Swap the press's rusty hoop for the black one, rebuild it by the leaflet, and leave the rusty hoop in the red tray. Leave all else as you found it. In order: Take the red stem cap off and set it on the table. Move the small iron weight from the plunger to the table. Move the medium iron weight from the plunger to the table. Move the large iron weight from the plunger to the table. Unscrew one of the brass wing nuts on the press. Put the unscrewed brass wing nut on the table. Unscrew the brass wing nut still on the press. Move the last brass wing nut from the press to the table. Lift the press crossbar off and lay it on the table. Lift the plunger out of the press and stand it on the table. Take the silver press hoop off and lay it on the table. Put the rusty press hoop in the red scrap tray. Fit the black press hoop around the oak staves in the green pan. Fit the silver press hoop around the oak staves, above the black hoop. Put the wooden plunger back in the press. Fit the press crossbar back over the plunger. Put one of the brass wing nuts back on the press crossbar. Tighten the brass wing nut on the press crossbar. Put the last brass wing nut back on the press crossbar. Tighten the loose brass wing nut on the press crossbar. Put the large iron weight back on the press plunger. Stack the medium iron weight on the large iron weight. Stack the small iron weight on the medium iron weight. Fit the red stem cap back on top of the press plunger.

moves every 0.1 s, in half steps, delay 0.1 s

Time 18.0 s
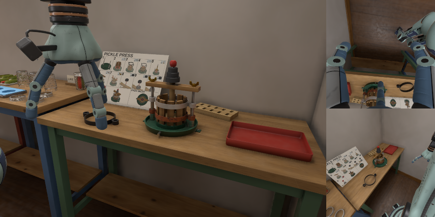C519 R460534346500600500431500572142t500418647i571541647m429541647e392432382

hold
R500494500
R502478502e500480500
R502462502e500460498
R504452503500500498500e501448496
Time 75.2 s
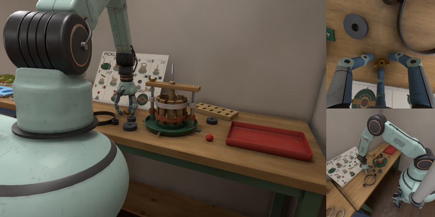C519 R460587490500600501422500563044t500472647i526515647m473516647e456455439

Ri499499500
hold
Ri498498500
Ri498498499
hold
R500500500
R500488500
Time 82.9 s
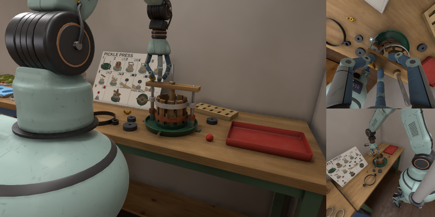C519 R496540468500600501593500463039t500476645i525514647m475514647e467426406

R494502459t500495502
R512502459t500497501
R528500472
R538500489t500502499
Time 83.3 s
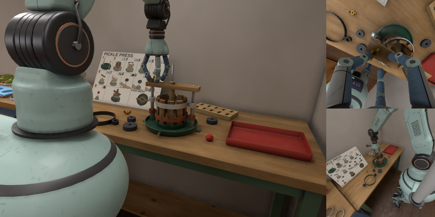C519 R495541461500600501593500463045t500467648i525514647m475514647e466423402

R539500509t500504499
R531500524t500506498
R517500541t500506498
R496502542
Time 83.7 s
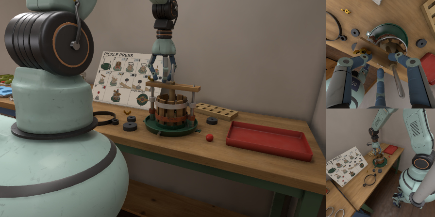C519 R502540463500600500593500463043t500470647i525514647m475514647e469425403

R478500531t500501500
R466500515
R462500497t500497502
R466500483t500495502
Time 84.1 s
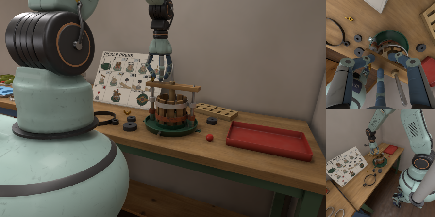C519 R497540469500600500593500463039t500476645i525514647m475514647e468426407

R468502485t500494502
R473506494t500495502
R484504500t500496501
Rt500499500
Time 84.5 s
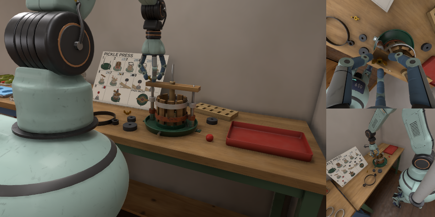C519 R491541467500600501593500463043t500470647i525514647m475514647e465424405

Rt500501500
Rt500502500
hold
hold
R500502500500538500500t500507500i495497500m505497500
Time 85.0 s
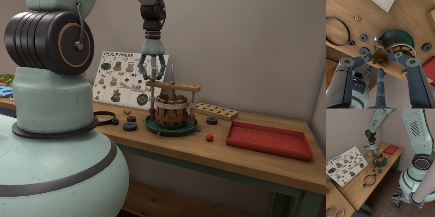C519 R490541467500600500593500463042t500471647i525514647m475514647e465424405

R500502502498570500500
R500502500498552500500t500507500i495497500
R500502500500518500500t500507499i494497499m505497499
Rt500507499i494497499m505497500
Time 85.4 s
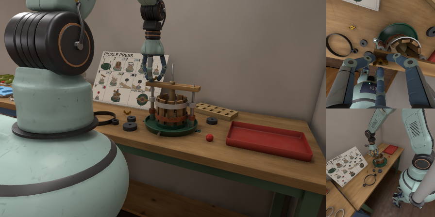C519 R490541467500600500576500435031t500478647i521512647m479512647e465425405

R500500500500500500500t500506499i499500499
Rt500505500m504498500
Rt500499500m505498500
Rt500499500m505497500
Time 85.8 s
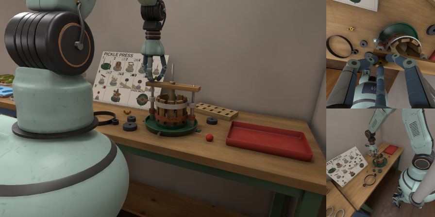C519 R491541467500600500575500434022t500485647i520511647m484509647e465425406

Rm504497500
Rm505497500
R500500500500492500500t500501499m502499499
R500500500500454500500t500506498i493496497m507496496
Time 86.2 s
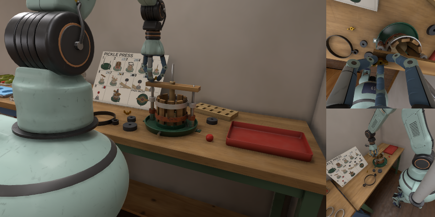C519 R490541467500600500575500434020t500483647i520512647m488507647e465425406

R500500500500412500500t500510495i487493494m512493492
R500500500500392500500t500511495m513493492
R500500500500388500500t500508496i493497497m512494493
R502498500500386500500t500509496i494500498m513493492
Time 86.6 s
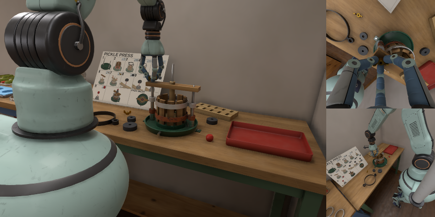C519 R490541467500600500599500483013t500486646i515506644m489506646e465425406

R502498500500386500500t500509496i493500498m515491491
R502498500500388502500t500510495m515490490
R502498500500388502500i492500497
R502500500502388500500
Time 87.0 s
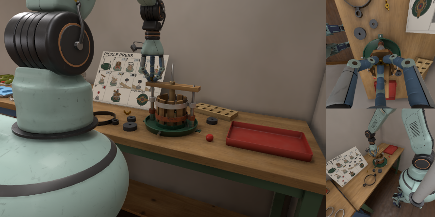C519 R490541467500600500578500563012t500487646i514506644m489506646e465425406

R500498500502388500500
R500498500500386500500
R500500500500388500500i492501497m514490491
R500498500500388500500
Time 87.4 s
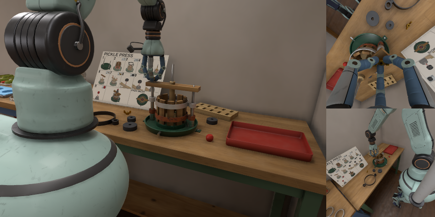C519 R491541467500600500504500600012t500487645i514507644m489506646e465425405

R500498500500388500500
R500500502500388500500
R500500500500386500500
R498500500500386500500t499509496i493501498m516490490
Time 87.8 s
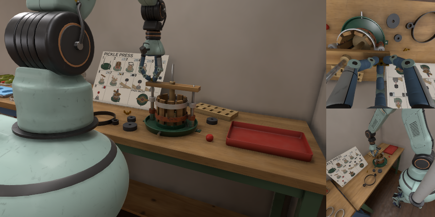C519 R491541467500600500429500570011t500488645i514507644m488505646e465425405

R498500500500388500500
R498500500500388500500
R498498500500394500500t499509496m515491491
R498490498500436500500t499509495m515491490
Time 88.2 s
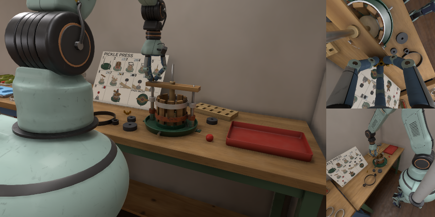C519 R491541467500600500400500492011t500488645i513508644m488505646e465425406

R498482498500478500500t499509495m516491490
R498474498t499506496i496502499m514492491
R500472500t499504498i498503500m511493493
R500482502t499503499m512492493
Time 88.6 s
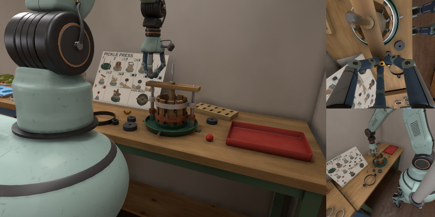C519 R490538467500600500407500464011t500489645i514509644m488506646e464424404

R500494500500500500500t499503498i496503499m514490491
Rt499504498
hold
hold
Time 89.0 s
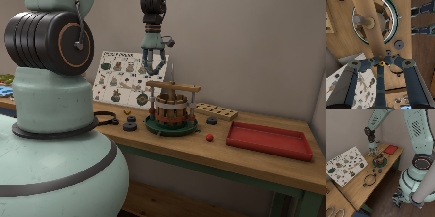C519 R490535467500600500407500464012t500488645i514509645m488506646e464423403

R471506504500504500500
R440512510500510500500
R415516515500516500500
R401520517500520500500
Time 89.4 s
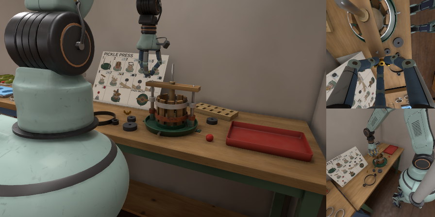C519 R484537468500600500406500467012t500488645i514509645m488506646e462423403

R397524518500524500500t499504498i496502499m515491490
R397524518500528500500t499505497i494501498m517490489
R397526516500530502500t499507497i492500498
R397528516500530502500t499507497i492500497
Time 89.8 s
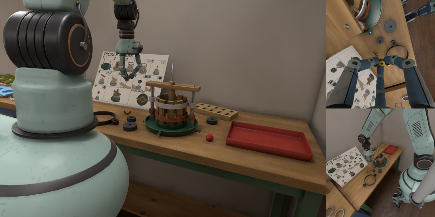C519 R462542472501600500401501485012t500488645i514509644m488506646e454423407

R395530518500534500500t499507497m516490490
R395532518500534500500t499506497m515491490
R397532516502534502500t499506497
R399534516502536502500t499506497i493501498
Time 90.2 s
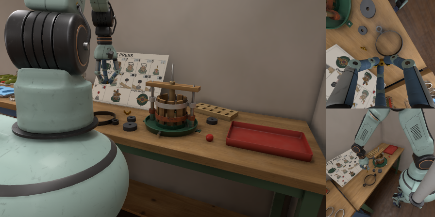C519 R440548475501600499400501509011t500489645i514509644m488506646e445427413

R401536517500536502500t499506497m516490490
R401540517500534502500t499506497
R401544517502532500500t499506497
R405548515502530500500t499506497
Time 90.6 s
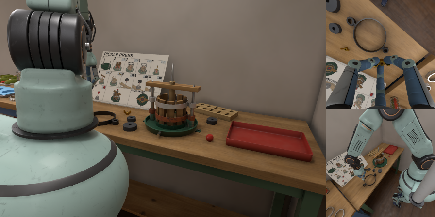C519 R418556479500600500406501535011t500489645i514509645m488506646e435433420

R407554514500530502500t499506497
R413562514500528502500t499506497m517490489
R426572512502522502500t499506497i492501497
R442580508502518502500t499506497
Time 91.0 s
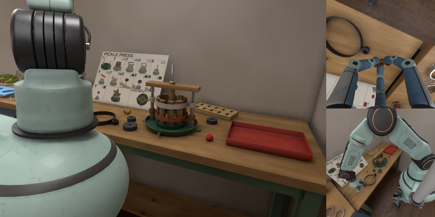C519 R398568482501600499416501554011t500489645i514509645m488506646e423444428

R467574506502514500500t499506497m516491490
R488562502t499506497
R500544500500502502500t499506497
R502528500t499504498i495501498m512493493
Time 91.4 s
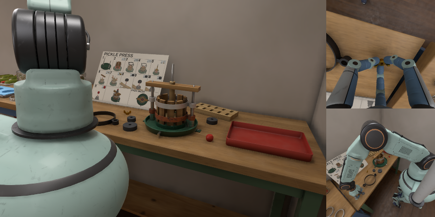C519 R389583484501600500422501563011t500489645i514509644m488506646e416455435

R502512500t500501499i498500499m504497498
R500504500t500499500i501501500m499500500
Rt500497500i502502500m497502500
Rt500495500i504503500m496503500
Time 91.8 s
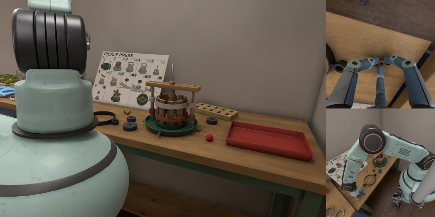C519 R389587484500600500422500563013t500487645i515508644m488506646e415458436

Rt500485501i513508502m487508501
Rt500483501i515509502m485510501
Rt500488501i509505502m484510501
Rt500493501i503501501m488508501
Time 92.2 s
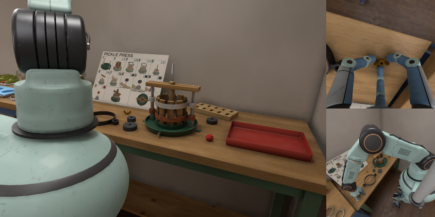C519 R389587484500600500422500563035t500475646i524514646m480511646e415458436

Rt500500501i498499501m495503501
Rt500503499i496498499m505497499
Rt500508498i491495497m513492497
Rt500512496i486492494m518490494
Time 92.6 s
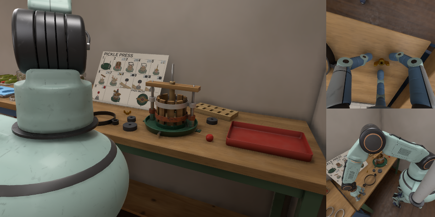C519 R389587484500600500422500563046t500470646i526515646m472516646e415458436

Rt500510497i488493495m515492495
Rt500495502i506503503m494504503
hold
Ri511506505m487507505
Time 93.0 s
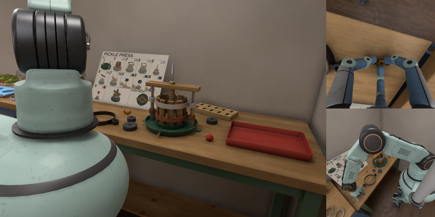C519 R389587484500600500422500563020t500480643i515509642m486508642e415458436

R500498500t500491502i509505502m490505502
R500486500t500479501i519511501m480511501
R500472500t500483500i521512500m479512500
R500452500i512507500m488507500
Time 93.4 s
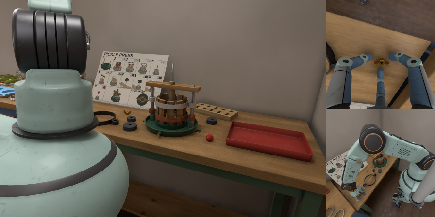C519 R389586484500600500422500563052t500466647i529517647m471517647e415457436

R504438499500502500500t500498500i503502500m497502500
R523422495500508500500i498499500m502499500
R544412492500516500500
R564414489500522500500m502499500
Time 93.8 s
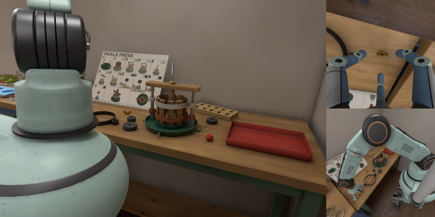C519 R391573483500600500424500565077t500455647i541523647m459523647e419448431

R579420487500524500500
R587428484498526500500
R591434484498528498500
R595440483498530498500
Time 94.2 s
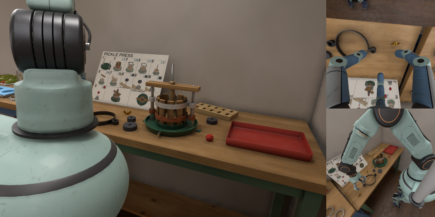C519 R407555480499600501436499577075t500455647i540523647m461522647e430435421

R597442483498534500500
R599444481498536500500
R599446483500536498500
R601450482500534498500
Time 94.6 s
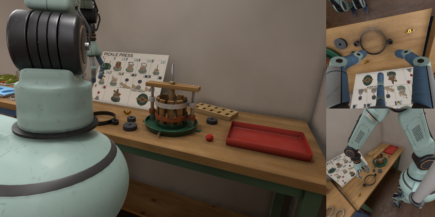C519 R428543476499600500458499591075t500455647i540523647m461522647e442426411

R601452482498536498500i499500500
R603454482498536498500
R601456482500536500500
R603460482500536500500
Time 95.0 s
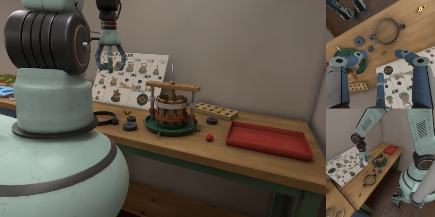C519 R451532472500600500483500599074t500455647i539523647m461522647e450420401

R606462480498534498500
R606464480498532498500
R608464480500532498500
R608468480500530498500
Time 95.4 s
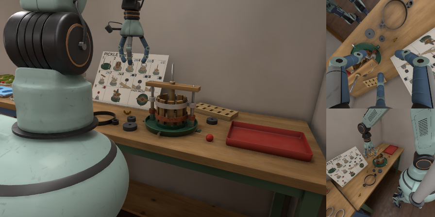C519 R473523468499600500510500600074t500455647i539523647m461522647e456418395

R608472480498528498500
R608480480498524498500
R608490480500522498500
R589508484500518500500
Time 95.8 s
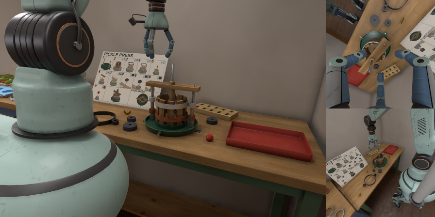C519 R497517464500600500530500595074t500455647i539523647m461522647e462419394

R564526489500512500500
R535544495498506498500
R512554500
R500558500
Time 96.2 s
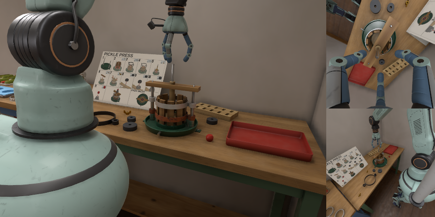C519 R511522461499600500540500592074t500455647i539523647m461522647e469421397

R498560500
R500560500
R500558500
R500548500
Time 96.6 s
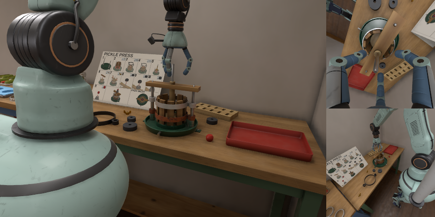C519 R511535461500600499540501592074t500455647i539523647m461522647e472425402

R500538500
R500530500
R500524500
R500514500
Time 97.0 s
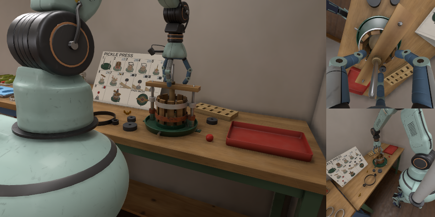C519 R511544461500600500540500592074t500455647i539523647m461522647e474428406

hold
hold
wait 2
R500500498
R501502496t500506500i495497500m505497500
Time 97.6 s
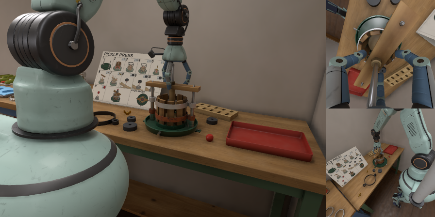C519 R511546461500600500540500592074t500455647i539523647m461522647e475428406

Rt500512500i490494500m511494500
Rt500513500i490494500m511494500
Rt500502499i498498499m503499499
Rt500505498i494496498m505496498
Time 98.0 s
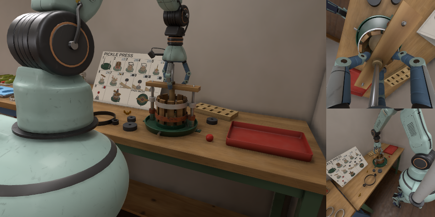C519 R512546460500600500540500592055t500465647i531519647m470518647e475428406

Rt500508497i491494497m509493497
Rt500511497i488493496m511493496
Rt500511497i491493497m510493497
Rt500512497i494493498m507494498
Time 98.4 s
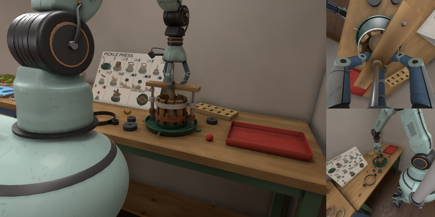C519 R512546461500600500540500592047t500465646i525517645m475517645e475428406

Ri497493499m504493499
hold
Rt500511497m502492498
R502494500
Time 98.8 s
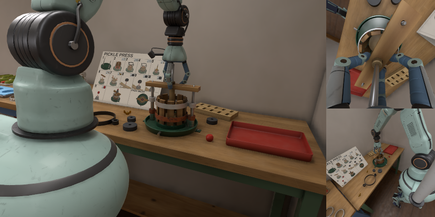C519 R512546461500600500540500592046t500465646i524517645m477517645e475428406

R502488500i498492498m502491498
R500480498
R498474498
R500468500i499492499m502491498
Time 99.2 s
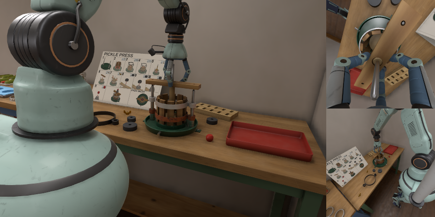C519 R512543460500600500540500592046t500465647i524516645m476516645e474427405

R500470500
R500480500
R500490500i500491499m501491499
R500496502
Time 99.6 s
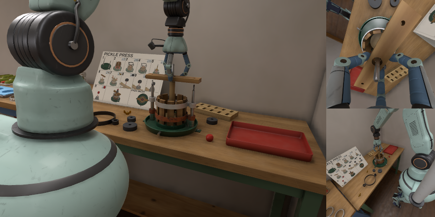C519 R512538460500600500540500592046t500465647i524516645m476516645e472425403

hold
hold
hold
R500486500
R500470500
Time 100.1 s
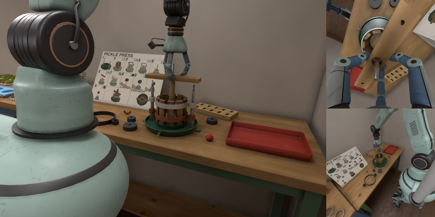C519 R512538461500600500540500592046t500464647i525515646m476515646e472425403

R500454498
R500444498
R500438500
R500438500
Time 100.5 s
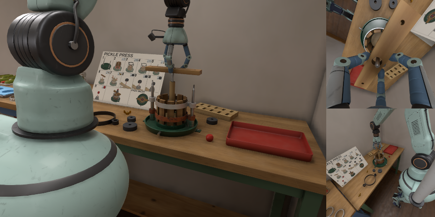C519 R512529460500600500540500592046t500464647i525515646m476515646e470423399

R500436498
R503440494
R510458483
R519484466
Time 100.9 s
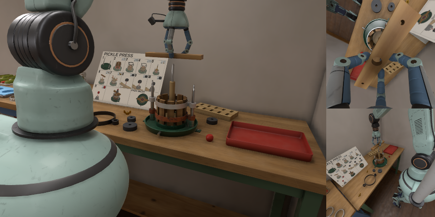C519 R512515460500600500540500592046t500464647i525515646m476515646e467420394

R530516446
R538544430
R540562427
R538572428500500500500
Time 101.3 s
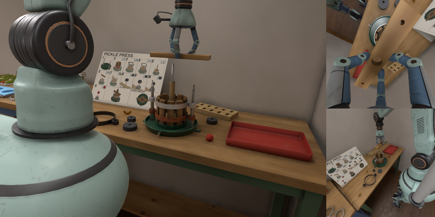C519 R518518449500600500540500592046t500464647i525515646m476515646e468418390

R538578430
R535580434500502500500
R535584436
R533586438500500500500
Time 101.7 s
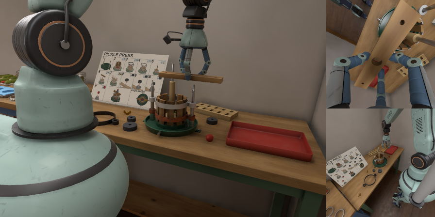C519 R526534434499600500540500592046t500464647i525515646m476515646e474420389

R530588442
R530590446500500500500
R527594449
R525598453
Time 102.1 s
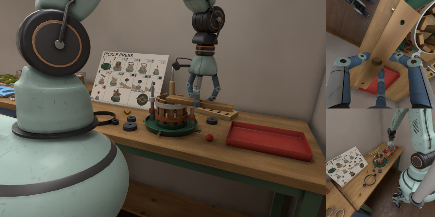C519 R533554421499600501540500592046t500464647i525515646m476515646e486426392

R520602460
R516600472
R508584485
R503566492
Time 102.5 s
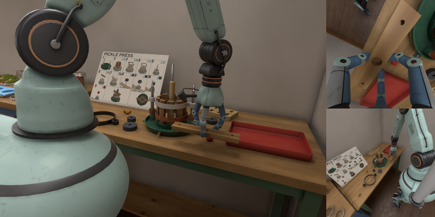C519 R537576413498600501540500592046t500464647i525515646m476515646e501437395

R500544498
R500528500500500500500t500510497i499496499m501496499
R500514500t500503500i500498500m500498500
Rt500499500i501500500m499500500
